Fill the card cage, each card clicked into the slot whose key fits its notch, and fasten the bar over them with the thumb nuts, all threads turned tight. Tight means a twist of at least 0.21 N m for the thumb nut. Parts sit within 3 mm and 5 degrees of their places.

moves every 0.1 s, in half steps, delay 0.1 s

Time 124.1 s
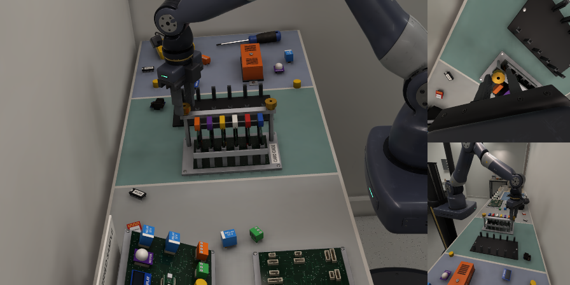C536 R471692541500600500537500593034e541590519

R502498499500388500500
R503498501500390500500
R503500501500390500500
R502500499500390500500
R502498499500390500500
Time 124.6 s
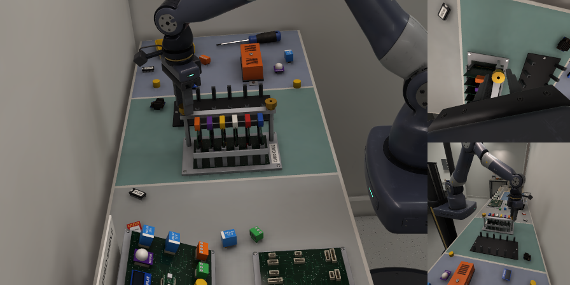C536 R471692541500600499437501578034e541591520

R502498499500390500500
R503498501500390500500
R503498501500388500500
R502498499500390500500
R502500499500390500500
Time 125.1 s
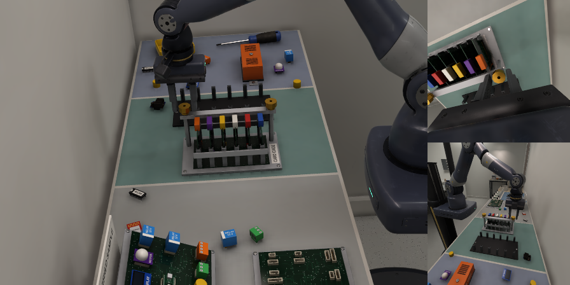C536 R471692541501600499401501484034e541591519

R502500499500396500500
R503500501501420502500
R503500501501448502500
R502498499500476500500
R500498500
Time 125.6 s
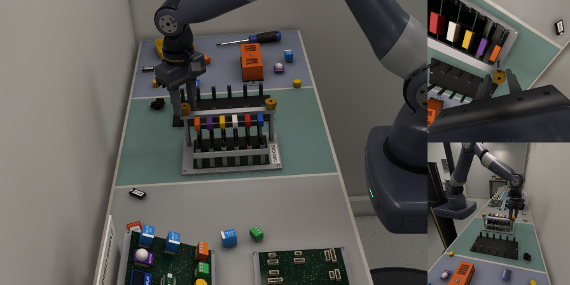C536 R471693541500600500430500429034e541590519

hold
R503498501500500500491
hold
hold
hold
R503498501500508500500
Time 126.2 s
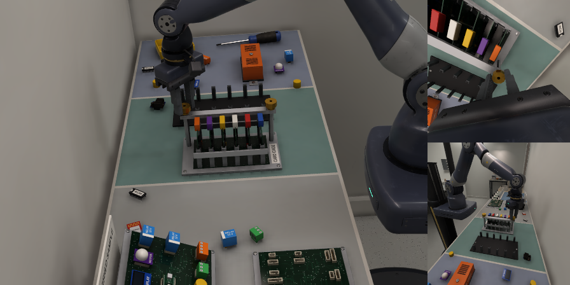C536 R471692541500600500430500428028e540591519

R503498501500546500497
R503498501500588500500
R503498501500608500500
R503498501500608500500
R502498499500608500500
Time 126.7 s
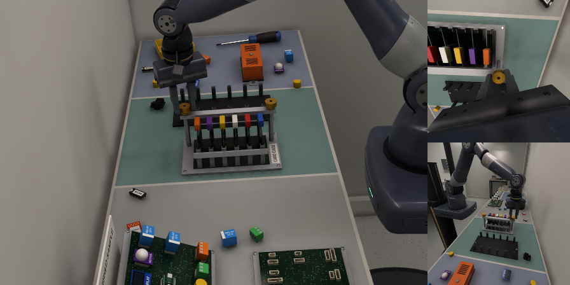C536 R471693541501600500401501486028e540591520

R502498499500610500500
R503498501500612500500
R503498501500612500500
R503498501500610500500
R503498501500610500500
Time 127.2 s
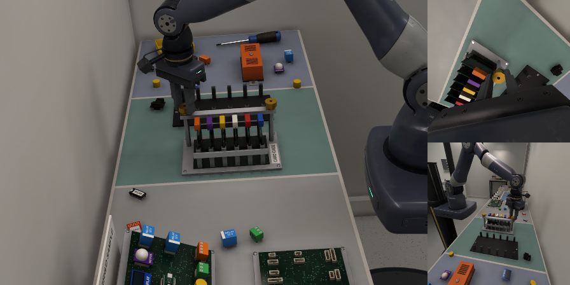C536 R471693541500600499438501578028e541591520

R503498501502610499500
R503498501502610499500
R503498501500610500500
R503498501500610500500
R503498501500610500500
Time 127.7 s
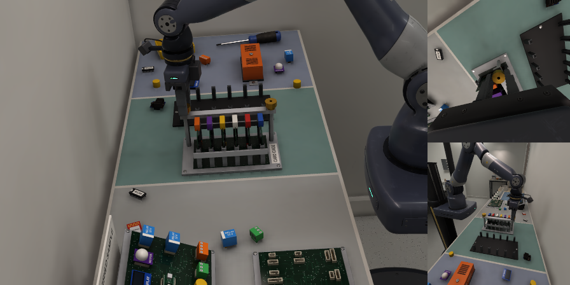C536 R471693540501600499537500593028e540591520

R503498501500610500500
R503498501500612500500
R503498501500610500500
R503498501502612499500
R503498501502612499500
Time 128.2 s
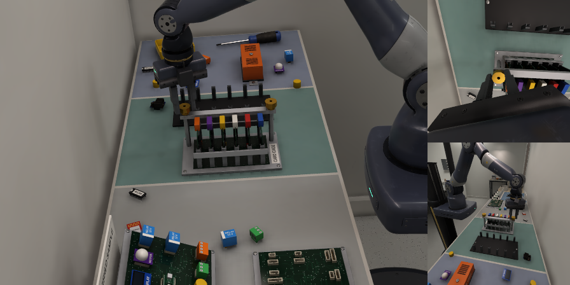C536 R471693540500600499599500515028e540591519

R503498501500608500500
R503498501500608500500
R503498501500612500500
R503498501500610500500
R503498501502610499500
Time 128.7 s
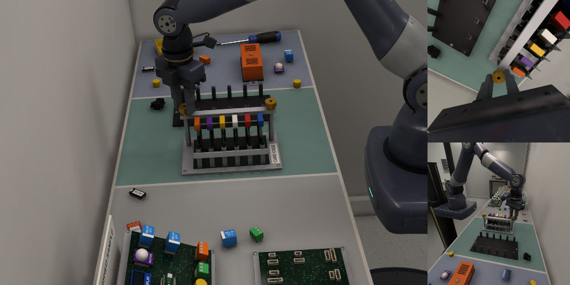C536 R471693540500600499562499422028e540591520

R503498501502604499500
R503498501500578500500
R503498501500550500500
R503498501500526500500
hold
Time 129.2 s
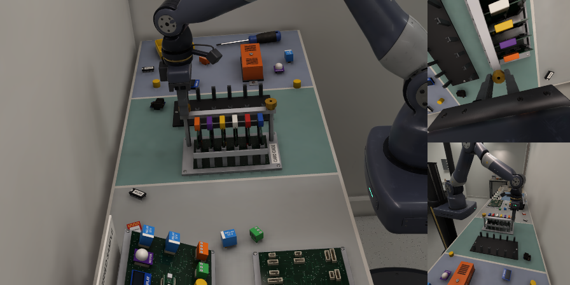C536 R471693541501600499494499400028e540591520

hold
R503498501500500500507
hold
hold
R502498499
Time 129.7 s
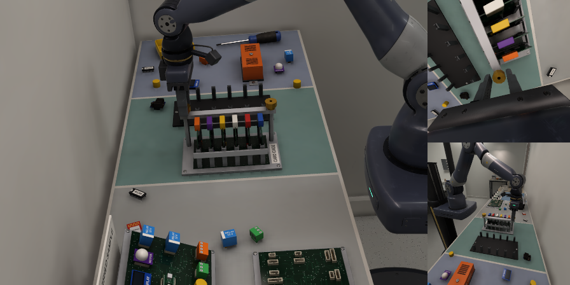C536 R471693541501600499492499400035e540591520

R502498499500492500500
R502498499500454500500
R502498499500412500500
R502498499500394500500
R502498499500392500500
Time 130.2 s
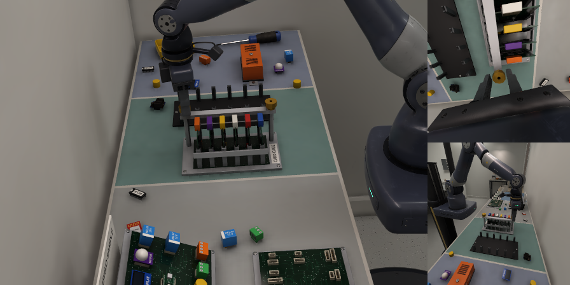C536 R471692541501600500537499407035e540591519

R503500501498392501500
R503500501498390501500
R503498501500390500500
R502498499500392500500
R502498499500390500500
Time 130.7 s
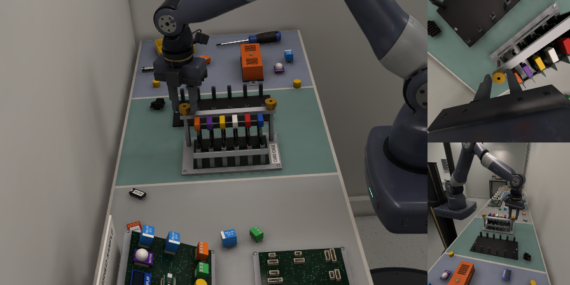C536 R471692541501600500599499484035e540591519

R502498499500390500500
R502498499500390500500
R503500501498390501500
R501500502498390501500
R501498502500392500500
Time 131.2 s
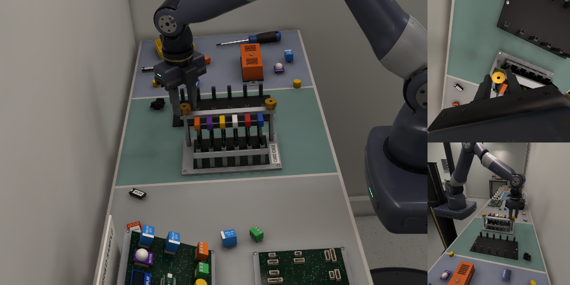C536 R471693541500600499563500578035e541591520

R502498499500390500500
R502498499500390500500
R502498499500390500500
R502498499500390500500
R502500499500390500500
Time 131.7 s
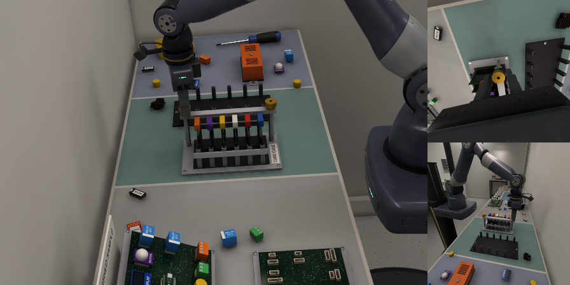C536 R471692541501600499465501594035e540591519

R503500501500390500500
R503498501500390500500
R503498501500388500500
R502498499500388500500
R502498499500390500500
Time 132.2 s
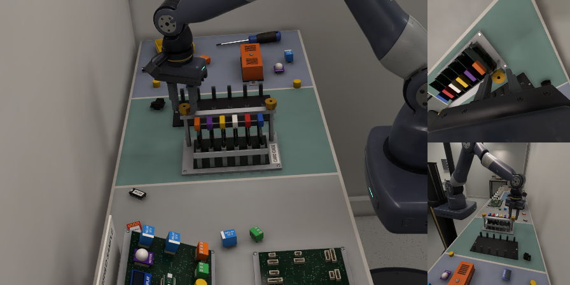C536 R471692541501600500401501516035e540591519

R502498499500390500500
R503500501498394501500
R503500501498420501500
R502500499500450500500
R502500499500474500500
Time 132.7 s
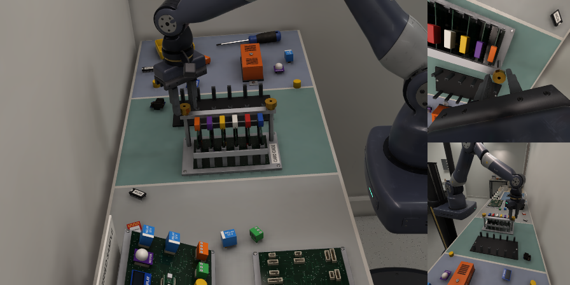C536 R471693541501600499425500434035e540591519

hold
hold
R500498500501500502490
hold
hold
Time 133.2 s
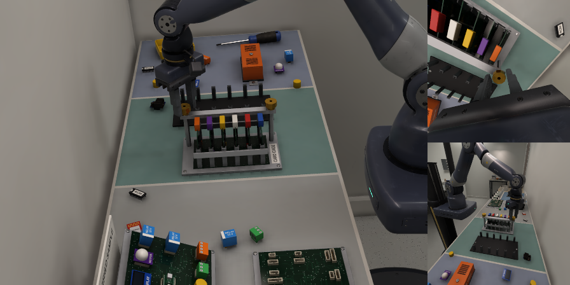C536 R471693541500600500430500428028e540591519

R503498501
R503498501500508500500
R503498501500548500500
R503498501500588500500
R503498501500606500500
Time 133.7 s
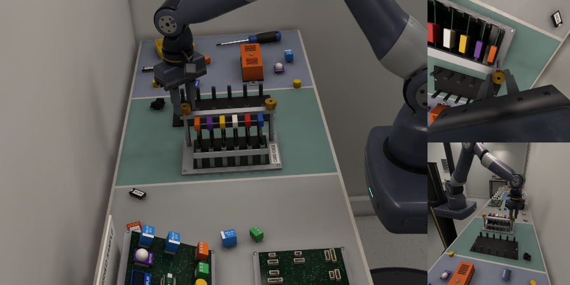C536 R471693541500600500410500456027e540591519

R503498501500608500500
R503498501500610500500
R503498501500610500500
R503498501500610500500
R503498501500610500500
